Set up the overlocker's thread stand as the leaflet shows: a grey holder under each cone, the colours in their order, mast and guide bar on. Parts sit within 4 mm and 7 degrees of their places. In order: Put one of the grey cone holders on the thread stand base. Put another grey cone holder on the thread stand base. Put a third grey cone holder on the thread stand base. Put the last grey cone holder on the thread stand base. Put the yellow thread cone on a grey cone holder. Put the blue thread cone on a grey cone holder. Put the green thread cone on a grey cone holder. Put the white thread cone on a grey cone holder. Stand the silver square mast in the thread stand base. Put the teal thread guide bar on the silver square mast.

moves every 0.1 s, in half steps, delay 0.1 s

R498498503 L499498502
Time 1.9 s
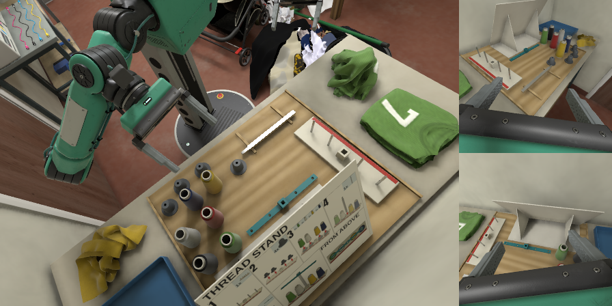C563 R462601297568554450446491417110e359635312 L522632408475541412405507530110e530675522

R499498502
R499502494502502504500
R496506483505504508500e486474496
R494512472510504511500e478460498 L500498504
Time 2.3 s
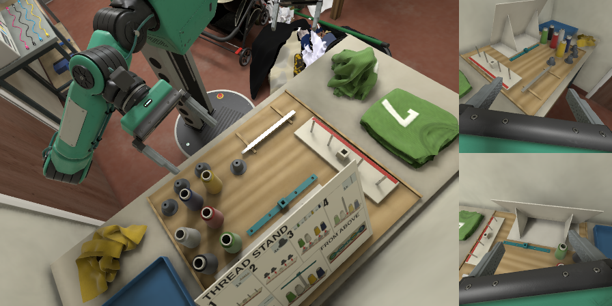C563 R462602295566556450445491417110e358633311 L522632408475542412405507530110e531675522

R492518461515506514500e476446497
R489518450517510518500e475430494
R491520444518512521500e479416492
R493518441519514522500e487402491
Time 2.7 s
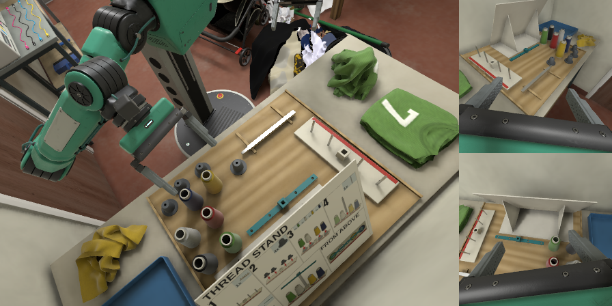C563 R460606285555570454441494420110e353619310 L522632408475542412405507530110e531675522

R496514440521514523500e495392490
R503510440522516521500
R512508444520516520500
R522502447519516519500e543390489
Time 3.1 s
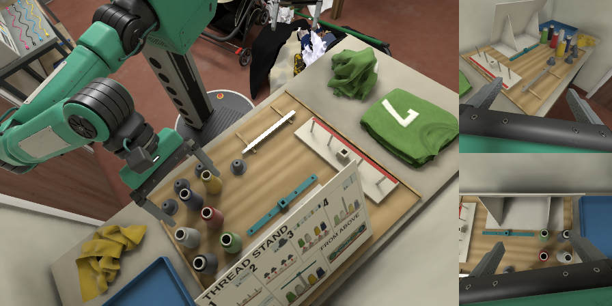C563 R461609271538584462433497426110e355597308 L522632408475542412405507530110e531675522

R531502456518516516500e560400488
R543502463515514514500e571412489
R552502471514512511500e580424490
R556504479513512509500e584436492
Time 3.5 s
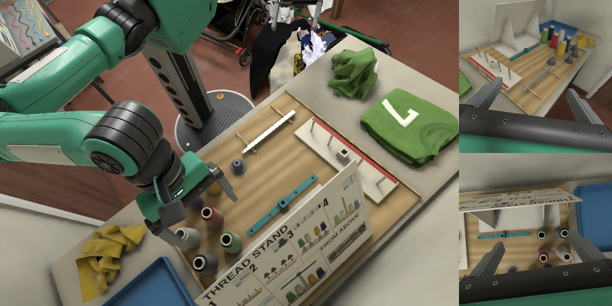C563 R470610262524592470426498433110e369577306 L522632408475542412405507530110e531675522

R556506486510510506500e578454493
R552506493507506504500e570468495
R544506498505506503500e560474498
R533504500503504502500e549484498
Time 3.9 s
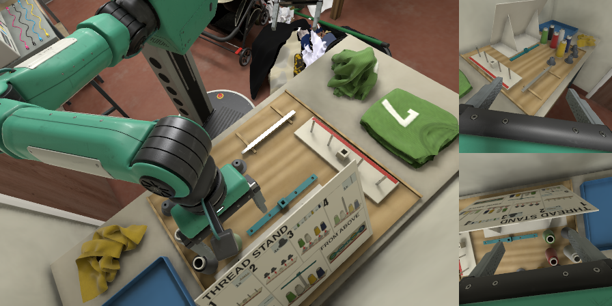C563 R482613260519595476422499438110e384569305 L522632408475542412405507530110e531675522

R522502502503502499500
hold
R500498504500500500500
hold
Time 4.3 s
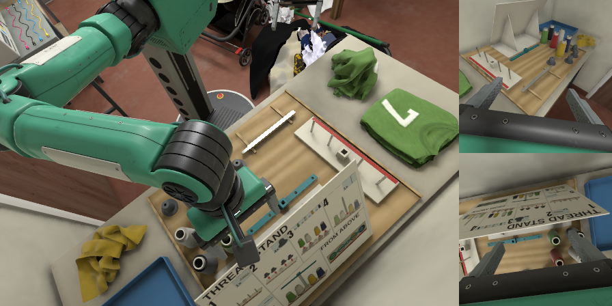C563 R485613260518596477421500438110e387568305 L522632408475542412405507530110e531675522

hold
L501500503
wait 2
R497494505
hold
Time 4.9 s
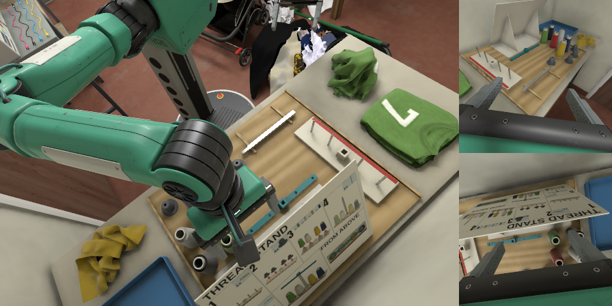C563 R484613260518596477421500438110e387568305 L522632408475542412405507530110e530675522

hold
R500498504
hold
R494500506500500500460
R475512513500504500460
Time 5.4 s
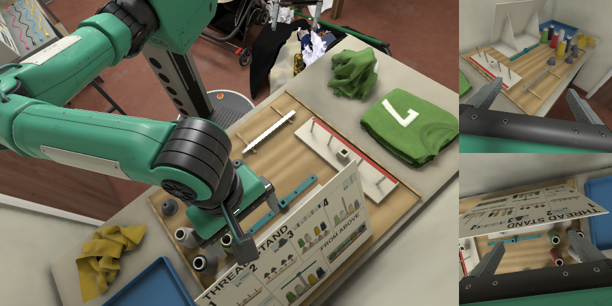C563 R484613260518596477421500438098e386568305 L522633408475542412405507530110e530675522

R452524524500508500462
R427536532500510500500
R414544538500512500500
R409546539500512500500
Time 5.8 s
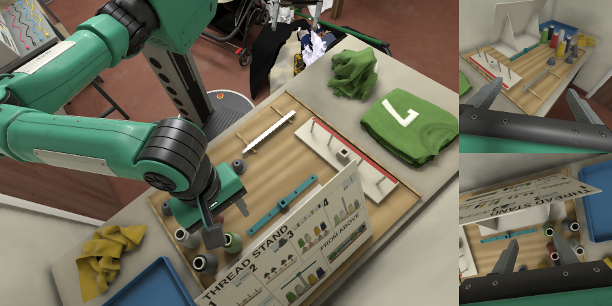C563 R470621266516596476417500444060e372577305 L522632408475542412405507530110e530675522

R410546540500512500500
R410546540500514500500
R408546541500514500500
R408546541500514500500
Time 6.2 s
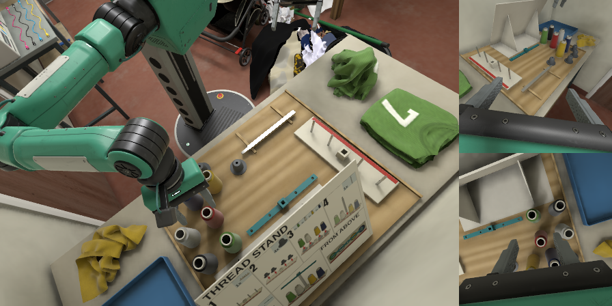C563 R451631274515595474412501453060e354601308 L522632408475542412405507530110e530675522

R408546541499514502500e442628539
R408546541499514502500
R406548539501514503500
R412554537502512501500e449592565
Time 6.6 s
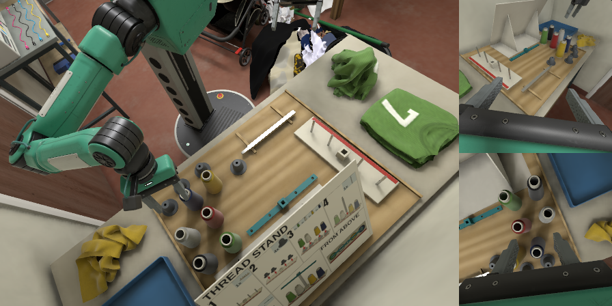C563 R431642282512595472408501462060e343629319 L522632408475542412405507530110e530675522

R419564534499512502500e436552571
R427574532499512502500e433536576
R439582528500510500500e447540575
R457592520500506500500e461540568
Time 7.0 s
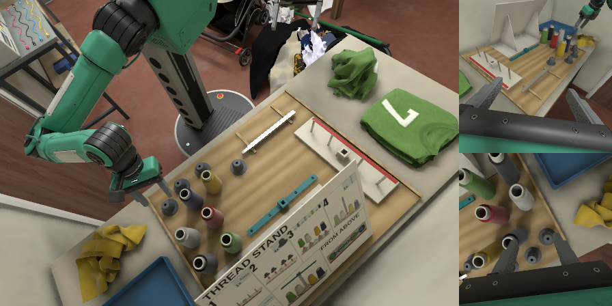C563 R416658288510595470405501469060e330641335 L522632408475541412405507530110e531675522

R470596514
R483580508500502500500
R491556506e497526527
R497528505e503520514
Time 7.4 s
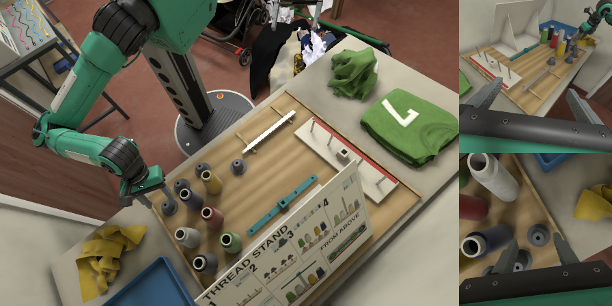C563 R412675290509595470404500471060e326647346 L522632408475542412405507530110e531675522

Re503506502
hold
hold
R497514501
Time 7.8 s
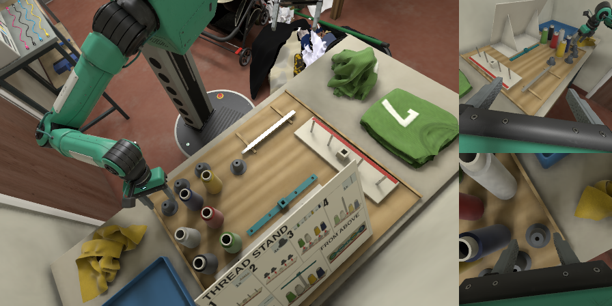C563 R412677290509595470404500471060e326648346 L522632408475542412405507530110e531675522

R497534501
R498544499
R501542498
R500534500
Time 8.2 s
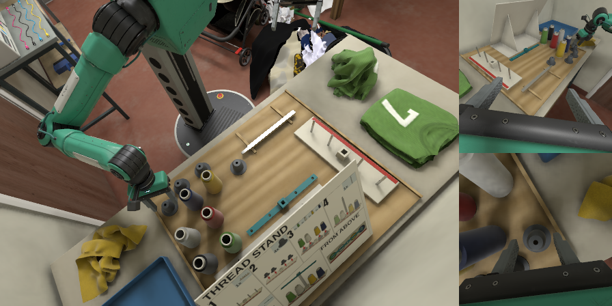C563 R412685289509595470404500471060e326650348 L522632408475542412405507530110e531675522

R499524502
R499512502
hold
hold
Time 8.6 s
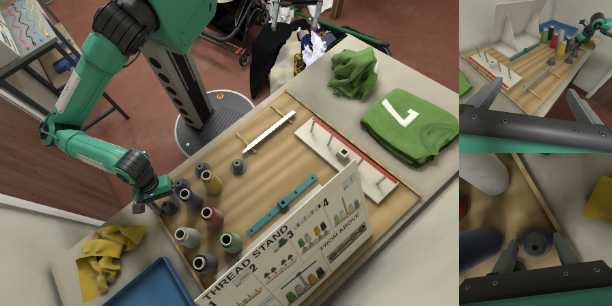C563 R412689289509595470404500471060e325651349 L522632408475542412405507530110e531675522

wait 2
R498498503500500500460
R498498503500500500460
R501496503500500500460
R501496503500500500464
hold
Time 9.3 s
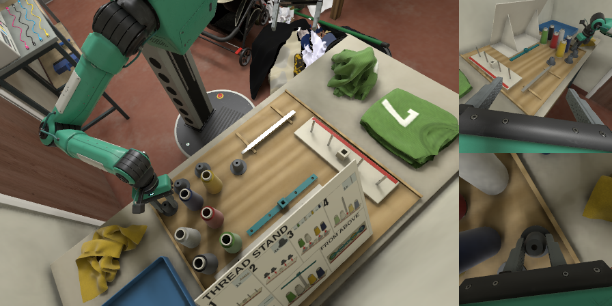C563 R412689289509595471404500471035e325651349 L522632408475542412405507530110e531675522

R499498502
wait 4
R499470502
R499440502
R501414503
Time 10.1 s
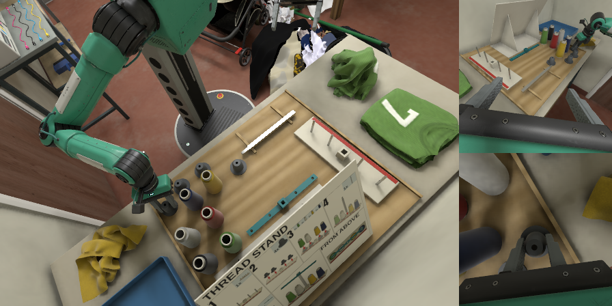C563 R411685289509595471404501471035e326650348 L522632408475542412405507530110e531675522

R501402503499500502500
R499412502
R499434502
R499464502
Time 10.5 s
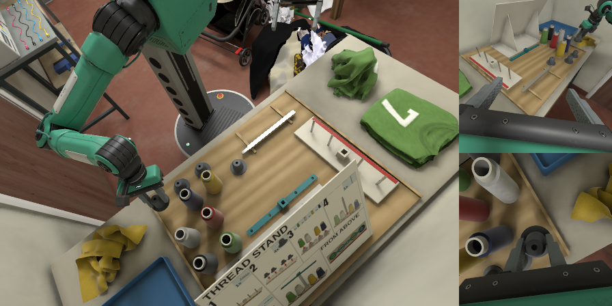C563 R412667289509595470404500471035e328647342 L522633408475541412405507530110e531675522

hold
hold
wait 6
R502498501
R506502502
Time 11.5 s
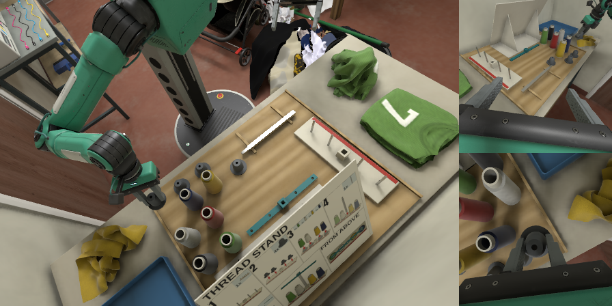C563 R412664289509595470404500471035e328646341 L522632408475542412405507530110e531675522

R509504504
R513506506500498500500e510506492
R517510506e514512493
R521512504500498500500e518512490
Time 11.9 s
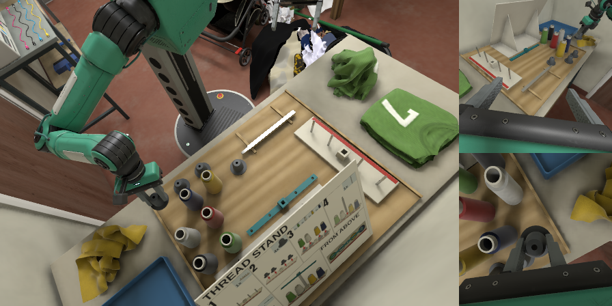C563 R414666289509595470404500470035e330647340 L522633408475542412405507530110e531675522

R526514505500496500500e520512487
R532516506e521514485
R537516509501496498500e525514483
R541514510498494499500e529514481
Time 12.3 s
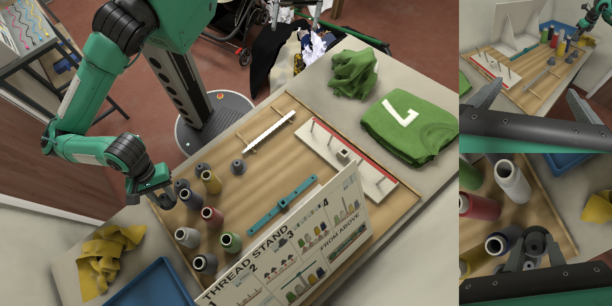C563 R420670290509595471405500469035e335650337 L522632408475542412405507530110e530675522

R544516509498494499500e533514478
R547514511500494500500e534512477
R552512512501494498500e538512474
R553510513501492498500e541510474
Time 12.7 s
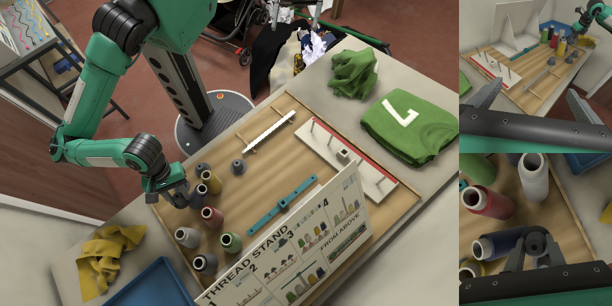C563 R430673292510595471407500464035e342653332 L522632408475542412405507530110e531675522

R553510513500490500500e543510473
R555508514498492499500e543508473
R556506517498492499500e545510474
R557504518501490498500e549510475
